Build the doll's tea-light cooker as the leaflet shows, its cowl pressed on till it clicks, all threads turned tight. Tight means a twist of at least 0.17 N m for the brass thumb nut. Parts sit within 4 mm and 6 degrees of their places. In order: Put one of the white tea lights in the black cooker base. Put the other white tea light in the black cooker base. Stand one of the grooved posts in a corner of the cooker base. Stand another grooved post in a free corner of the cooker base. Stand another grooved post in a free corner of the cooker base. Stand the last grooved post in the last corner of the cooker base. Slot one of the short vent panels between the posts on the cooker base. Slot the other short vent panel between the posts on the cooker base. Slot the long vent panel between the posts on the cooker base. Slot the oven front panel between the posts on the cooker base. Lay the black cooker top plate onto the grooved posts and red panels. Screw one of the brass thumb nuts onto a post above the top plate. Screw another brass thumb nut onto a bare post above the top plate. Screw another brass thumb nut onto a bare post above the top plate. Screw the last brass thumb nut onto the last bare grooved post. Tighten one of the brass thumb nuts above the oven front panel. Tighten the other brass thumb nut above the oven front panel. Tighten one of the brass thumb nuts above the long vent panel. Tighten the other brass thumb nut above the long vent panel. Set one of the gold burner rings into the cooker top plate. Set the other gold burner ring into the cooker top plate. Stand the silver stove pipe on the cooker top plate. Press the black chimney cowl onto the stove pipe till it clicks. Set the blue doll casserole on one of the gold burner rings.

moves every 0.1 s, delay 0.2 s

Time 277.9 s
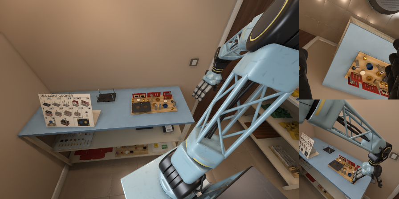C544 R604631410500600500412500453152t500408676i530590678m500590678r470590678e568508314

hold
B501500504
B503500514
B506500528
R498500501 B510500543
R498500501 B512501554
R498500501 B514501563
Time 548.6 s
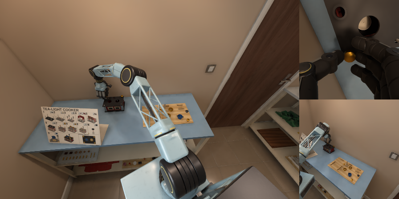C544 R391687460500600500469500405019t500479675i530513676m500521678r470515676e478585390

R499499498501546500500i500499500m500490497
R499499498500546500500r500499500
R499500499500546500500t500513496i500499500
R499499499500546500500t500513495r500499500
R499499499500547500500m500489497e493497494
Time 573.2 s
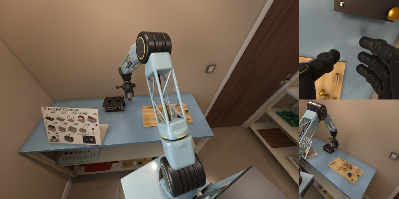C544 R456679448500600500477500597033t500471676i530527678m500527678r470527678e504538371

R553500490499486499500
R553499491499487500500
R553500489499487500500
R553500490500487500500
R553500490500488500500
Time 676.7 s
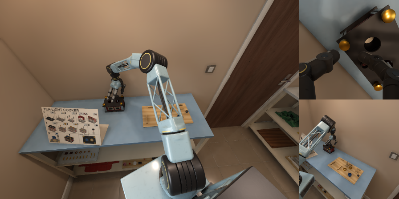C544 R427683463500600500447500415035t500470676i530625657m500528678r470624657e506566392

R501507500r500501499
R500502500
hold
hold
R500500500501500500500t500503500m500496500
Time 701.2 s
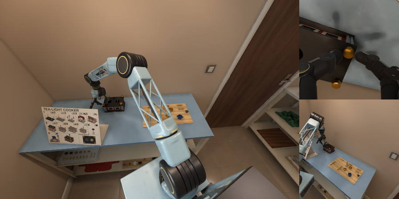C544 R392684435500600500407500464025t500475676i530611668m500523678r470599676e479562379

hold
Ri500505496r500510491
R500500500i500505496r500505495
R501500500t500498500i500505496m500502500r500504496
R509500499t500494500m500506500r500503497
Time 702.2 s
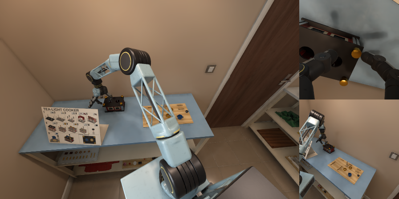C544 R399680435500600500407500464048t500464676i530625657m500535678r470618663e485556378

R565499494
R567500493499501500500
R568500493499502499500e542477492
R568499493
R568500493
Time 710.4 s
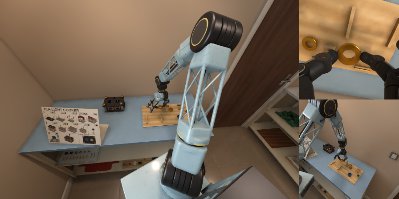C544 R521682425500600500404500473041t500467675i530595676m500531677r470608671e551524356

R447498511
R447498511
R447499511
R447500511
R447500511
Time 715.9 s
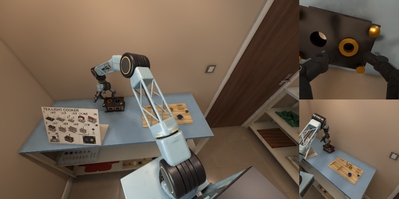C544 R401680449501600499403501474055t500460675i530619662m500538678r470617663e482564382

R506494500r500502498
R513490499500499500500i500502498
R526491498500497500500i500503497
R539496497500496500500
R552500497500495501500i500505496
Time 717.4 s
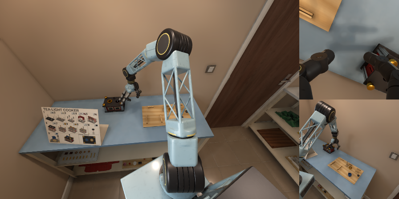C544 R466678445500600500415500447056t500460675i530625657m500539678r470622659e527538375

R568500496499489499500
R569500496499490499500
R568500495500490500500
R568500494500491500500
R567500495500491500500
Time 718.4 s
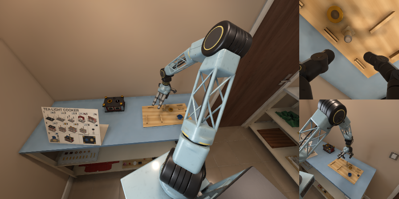C544 R536677440500600500438500421056t500460675i530625657m500539678r470622659e568531359

R525513499500498500500
R515515499
R507513499
R502507499500500499500
hold
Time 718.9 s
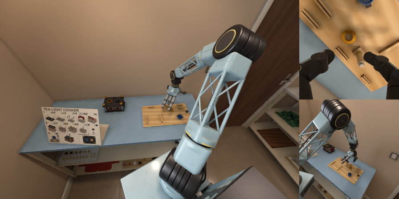C544 R552682439499600500443500418056t500460675i530625657m500539678r470622659e577534357

R499500500
hold
hold
R500500500
R500504500
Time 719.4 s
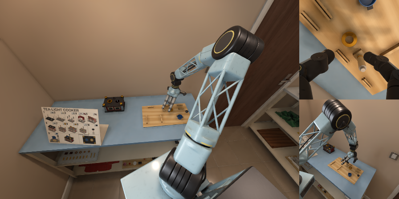C544 R553684439500600500443500418056t500460675i530625657m500539678r470622659e577534358

R500511500
R500520499
R500528499
R500531500
R500532500
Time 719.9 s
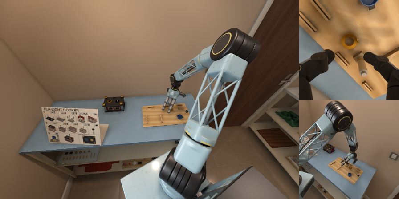C544 R553690438500600500443500418056t500460675i530625657m500539678r470622659e577536361

R500529500
R500524499
R500518500
R499513500500499500500
R500508500
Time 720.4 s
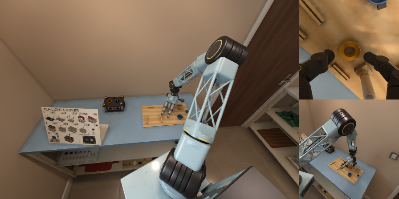C544 R553705438500600500443500418056t500460675i530625657m500539678r470622659e578545369

hold
hold
hold
hold
hold
R500500500
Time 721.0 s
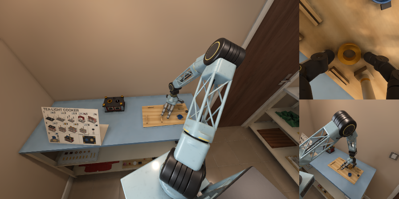C544 R553708438500600500444500417056t500460675i530625657m500539678r470622659e578547371

R500501500
hold
R500502500
hold
R500502500
R500500500
hold
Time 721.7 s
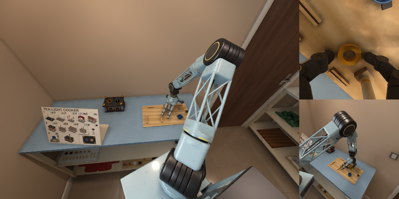C544 R553708438500600500444500417056t500460675i530625657m500539678r470622659e578547372

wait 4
Rt500502500m500499500r500502498
Rt500505500m500495500
Rt500508500m500492500
Rt500504500m500490500
Rt500504500m500496500
Rt500501500i500499501
Rt500506499i500495504m500492498r500501499
Rt500510498i500493506m500485496r500497503
Rt500512497i500492506m500483495r500493506
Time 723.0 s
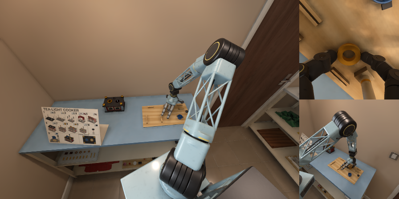C544 R553708438500600500444500417044t500465676i530624657m500532678r470621660e578547372

Rt500513497i500492506m500483495r500492506
Ri500492506r500492506
R500499500i500492505r500494505
R500498500i500492505m500483495r500494504
R500496500i500492505r500497502
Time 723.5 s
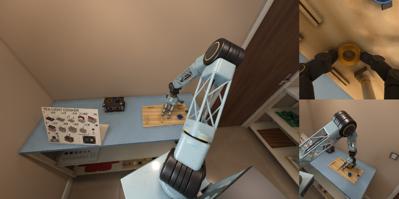C544 R553708438500600500444500417041t500467676i530614665m500531678r470613667e578547372

R500493500i500492505
R499487500i500492505
R499481500i500492504
R499471500
R497463499
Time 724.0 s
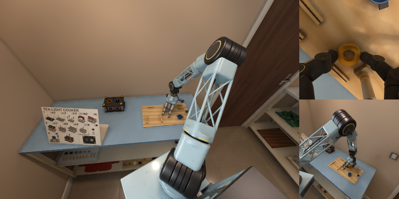C544 R553704438500600500444500417041t500467676i530600674m500531678r470605672e578546370

R488458500i500498501
R477458502500498500500
R463466504500497500500
R452476505500496500500
R447487505499496500500
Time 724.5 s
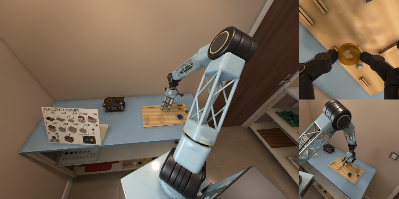C544 R546685439500600501445501416041t500467676i530595676m500531678r470605672e575535361

R445493506499496500500
R445497505500496500500
R444499505500495501500
R444499505500495501500
R445500505500495501500
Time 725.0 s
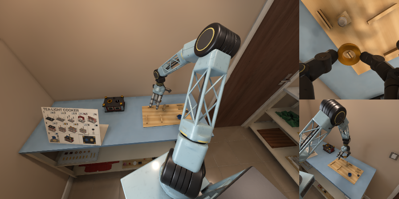C544 R518680442500600500451500413041t500467676i530595676m500531678r470605672e562533365

R445500505501495500500
R444500505501495500500
R444499506500495500500
R445499505500495501500e475513516
R445500505500495501500e475514515
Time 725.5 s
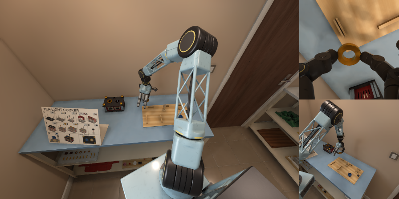C544 R490680444500600500460500409041t500467676i530595676m500531678r470605672e548537373

R445499505501495501500e472514514
R444500505501495500500e469515514
R445499505501495500500e468515513
R445500505500495501500
R445499505500495501500
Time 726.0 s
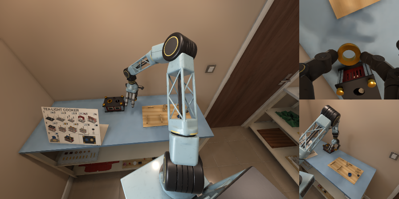C544 R461680447500600500468500405041t500467676i530595676m500531678r470605672e533544381

R445500505501496500500
R447500504501497500500
R452500504501497501500
R459501504500497501500
R470506503
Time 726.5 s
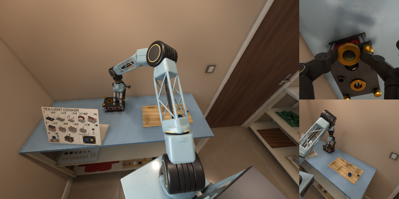C544 R433680449500600500475500403041t500467676i530595676m500531678r470606672e515554387

R479512501501499500500
R490514501501499500500
R497512501
R500507501
hold
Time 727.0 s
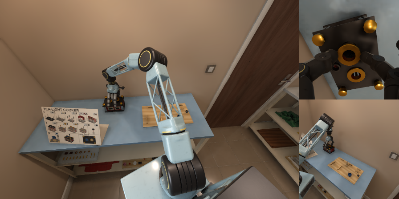C544 R421685451500600500478500402041t500467676i530595676m500531678r470606672e504562390

R500499499
hold
hold
hold
R500501500
R500503500500500499500
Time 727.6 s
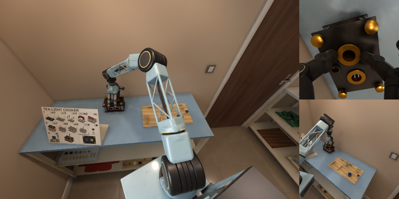C544 R420686450499600500478500402041t500467676i530595676m500531678r470606672e504563390

R499505500
R499505499
R500504499501500500500
R501503500
R500502500
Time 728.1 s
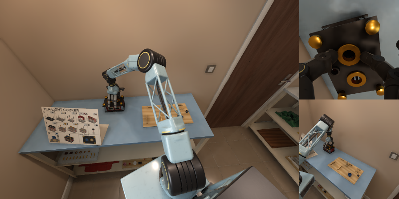C544 R420688450500600500478500402041t500467676i530595676m500531678r470606672e503564390

R500503500
R500500500
hold
hold
hold
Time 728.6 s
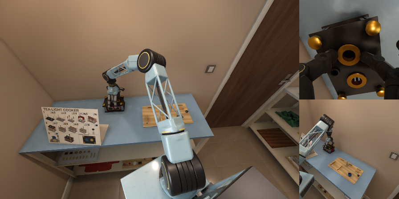C544 R420689450500600501478501402041t500467676i530595676m500531677r470606672e503564390

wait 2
Rt500507498m500491498r500501499
Rt500501500m500499500r500501500
Rt500499500m500501500r500501500
R500499500
R500496500t500499500m500501500
R500492500t500498500m500502500
R500487500t500495500i500511494m500505500r500508495
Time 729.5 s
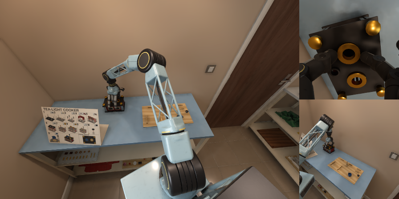C544 R420689450500600501478501402043t500465676i530595676m500532677r470605672e503564390

R500483500t500494500i500519490m500506500r500512492
R500483500i500522486r500509494
R500486500i500515489r500511491
R500493500t500499500i500505496r500510491
R500498500i500506495r500509492
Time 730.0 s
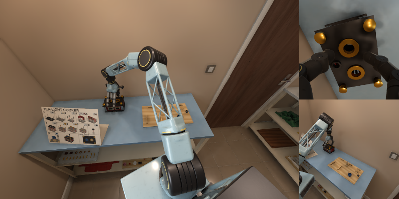C544 R420681450500600501478501402055t500460676i530615665m500538678r470615666e504560389

Ri500505496r500509492
Ri500505496r500507494
R501499499t500502500i500507493m500499500
R506495499500501500500t500505500m500496500
R513490499500502500500t500508500m500492500
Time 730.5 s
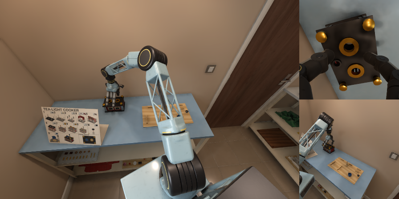C544 R420680450500600501478501402055t500460676i530619662m500538678r470622659e504559388

R525491498500503500500t500511500m500490500
R536496496499505500500t500502500i500505496m500498500
R547499495499507500500t500506499i500503498m500492499r500498502
R553499495499509500500t500502500i500505495m500499500r500500499
R555499494499509500500t500503500m500497501
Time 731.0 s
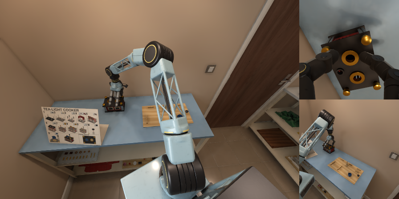C544 R430677449500600501474501404038t500468676i530620661m500530678r470625657e511554386

R555500494499510500500t500504499i500501499m500496499r500501499
R555500495500510500500t500501500i500502499m500500501r500503497
R555500494499511499500t500501500m500498500
R555500494499511499500t500505499i500496503m500492498r500501499e530486488
R555500495499511500500t500501500i500499500m500498499r500504496
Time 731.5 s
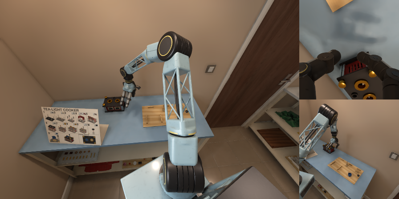C544 R457677447500600501458500409030t500472675i530625657m500526677r470621661e527543379

R556500495499511500500t500499501i500503497m500502501
R555499494499511500500i500503497r500503497
R554500494499511500500
R555500494499511500500t500499500i500503497r500503497
R556500494499511499500i500503497r500503497
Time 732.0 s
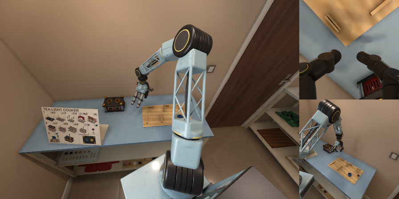C544 R489677443500600499439499421029t500472676i530619662m500525678r470619662e542536372

R555500494499511499500i500503497r500503497
R553500495500510500500
R552500495500509500500i500505496r500505496
R548501495500507500500i500506495
R541504495499506500500i500506495r500506495
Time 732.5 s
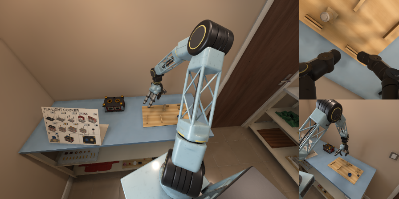C544 R517677441499600499425499434030t500472676i530615665m500525678r470616665e554531364

R532509497499505500500i500505496r500505496
R524514498500504500500i500505496r500505496
R514515498500502499500i500505496
R506513499
R501507500r500502498
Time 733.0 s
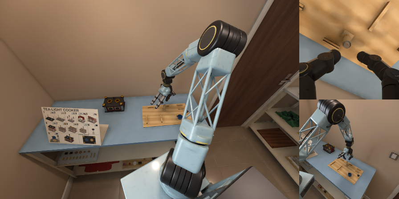C544 R535682439499600498419498442030t500472676i530622659m500525678r470623658e563531361

hold
hold
hold
R500509500500500501500
R500518500
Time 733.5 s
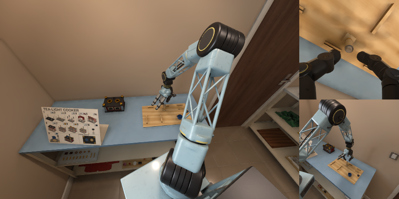C544 R536684439500600498419499442030t500472676i530625657m500525678r470623659e563532363

R501524500500500501500
R500523500500500502500
R500519499
R500513500
R499506500
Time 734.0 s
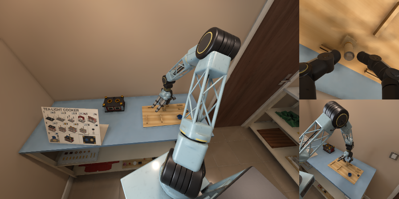C544 R536694438497600498419496442030t500472676i530625657m500525678r470623659e565537368

R499502500
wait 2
Rt500502500m500498500r500502498
Rt500505500m500495500
Rt500508500m500495500
Rt500505500m500495500
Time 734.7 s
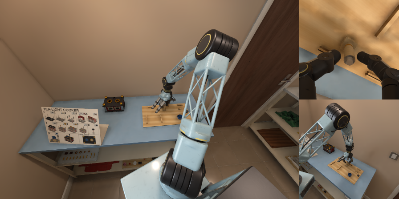C544 R536696439497600498419496442030t500472676i530625657m500525678r470623659e565539369

Rt500505500m500495500
Rt500501500m500499500
Rt500504499i500498502m500494498r500501499
Rt500507497i500493506m500488495r500498502
Rt500509496m500485494r500494505
Ri500492506r500492506
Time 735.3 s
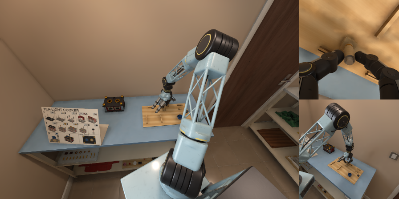C544 R536696439497600498419496442018t500478676i530625657m500520679r470622659e565539369

R500498500t500509497i500492506m500486495r500492506
R500491500i500492506r500494504
R499483500i500492505r500498501
R496472500i500492505
R492464501i500492505r500503498
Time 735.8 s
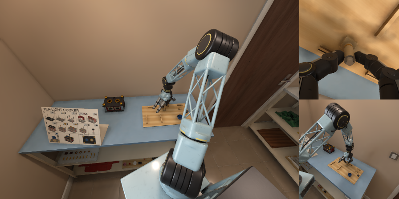C544 R536695439497600498419496442016t500480675i530613667m500518678r470608670e565538369

R481459503i500492505
R469460505
R457467508e482491495
R451475509499501500500
R448483509
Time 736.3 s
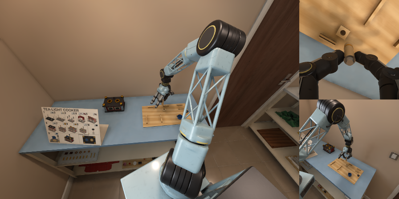C544 R528677440497600498419497442016t500480675i530601674m500518678r470605672e561529361

R445487510
R444493510
R445496510
R445499510501500500500
R444499509
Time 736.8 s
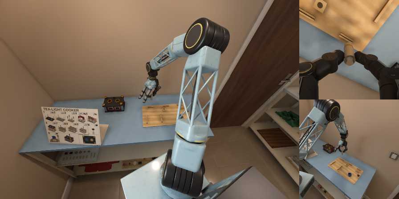C544 R502668445497600497418496442016t500480675i530599675m500518678r470605672e549530365

R443500509
R444500510
R445500510
R445500510
R444500510
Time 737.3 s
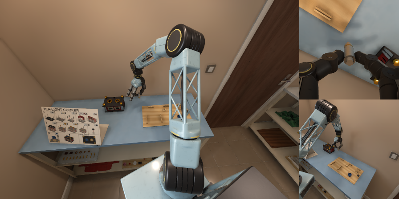C544 R472668450498600498418497442016t500480675i530599675m500518678r470605672e533536373

R444500510
R444500509501501501500
R445499509
R445499510
R446500509
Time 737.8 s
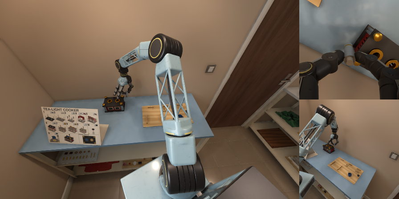C544 R446668454498600497418497443016t500480675i530599675m500518678r470605672e515545380

R451501508
R458503507501500500500
R468507506
R476512504
R486513503
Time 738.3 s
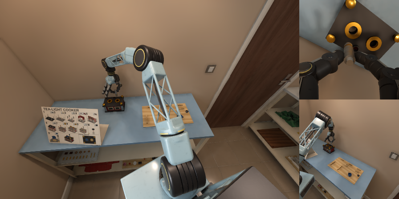C544 R417668459497600498418497443016t500480675i530599675m500518678r470606672e497558385

R494510502
R499506500
R500503500
hold
hold
